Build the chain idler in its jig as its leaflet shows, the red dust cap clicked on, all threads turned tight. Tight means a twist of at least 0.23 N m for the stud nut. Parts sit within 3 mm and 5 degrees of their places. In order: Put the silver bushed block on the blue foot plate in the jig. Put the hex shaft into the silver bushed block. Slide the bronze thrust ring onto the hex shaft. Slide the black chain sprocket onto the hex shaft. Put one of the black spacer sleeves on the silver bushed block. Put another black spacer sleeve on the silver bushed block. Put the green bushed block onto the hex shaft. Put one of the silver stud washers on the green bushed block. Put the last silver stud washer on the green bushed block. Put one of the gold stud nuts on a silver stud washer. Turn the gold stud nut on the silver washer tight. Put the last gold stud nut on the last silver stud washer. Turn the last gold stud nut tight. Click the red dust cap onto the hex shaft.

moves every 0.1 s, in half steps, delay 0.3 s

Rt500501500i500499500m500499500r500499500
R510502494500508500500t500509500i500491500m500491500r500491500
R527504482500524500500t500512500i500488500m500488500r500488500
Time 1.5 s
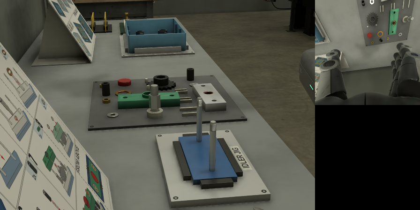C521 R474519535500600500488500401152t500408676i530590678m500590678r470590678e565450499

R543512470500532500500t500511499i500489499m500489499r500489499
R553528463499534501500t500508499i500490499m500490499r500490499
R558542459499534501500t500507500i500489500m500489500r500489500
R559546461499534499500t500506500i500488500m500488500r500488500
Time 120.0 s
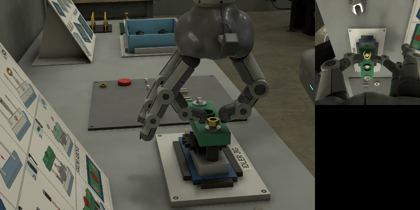C521 R519565404500600500403500477016t500479658i530605671m500518660r470607670e578446466

R500500500500400500500i500507494r500506495
R501500499500398500500i500504496r500503498
R501500499500398500500i500502498
R501500501500400500500i500504496r500503497
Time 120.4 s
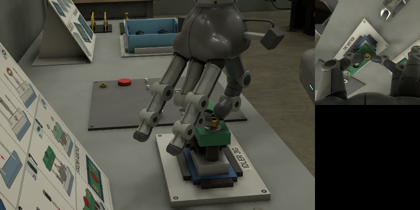C521 R519564404500600500446500416016t500479658i530622659m500518660r470624658e576446468

R501500501500400500500
R503498500500398500500r500501499
R501500501500398500500
R501500501500400500500
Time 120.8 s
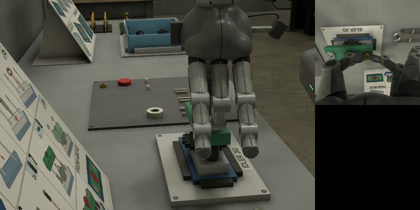C521 R520565404500600500521500402015t500479658i530621660m500518660r470624657e574446470

R501500501500400500500
R500500500500398500500
R501500501500398500500
R501500501500398500500
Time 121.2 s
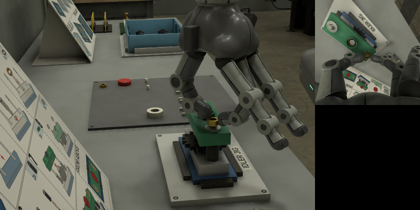C521 R520564404500600500584500446015t500479658i530622660m500518660r470625657e572447472

R501500501501400501500
R499500501500430500500
R500500500500472500500
R500500500
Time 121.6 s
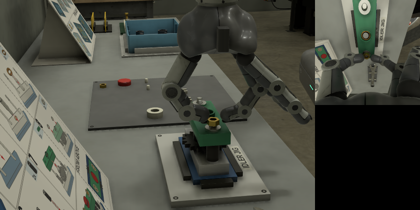C521 R520564404500600500598500521016t500479658i530622660m500518660r470625657e569447475

hold
Rt500502500i500503497m500498500
R500500500500502500500t500505500m500495500
R500500500500506500500m500495500
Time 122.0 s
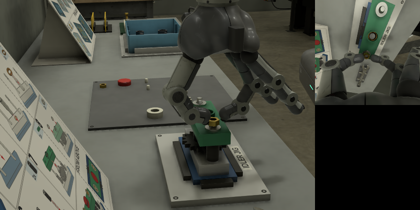C521 R520564404500600500594500534016t500479658i530622660m500518660r470625657e569448476

R500500500500516500500t500499500m500495500
R503500500500530500500t500500499m500499499
R503500500500556500500t500503498i500503498m500496497r500498502
R500502500500584500500i500500499r500493506
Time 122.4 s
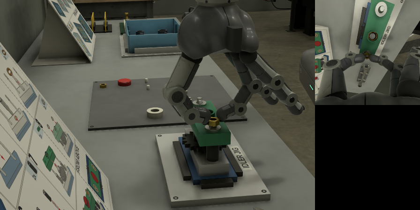C521 R520564404500600500596500528010t500481659i530621661m500514661r470625657e569448475

R500500500500598500500t500505498i500497502m500494498r500493506
R500500500500600500500t500505498i500492506m500493497r500492506
R500500500499602499500i500492506r500492506
R500500500500602500500t500506497i500492506m500492496r500492506
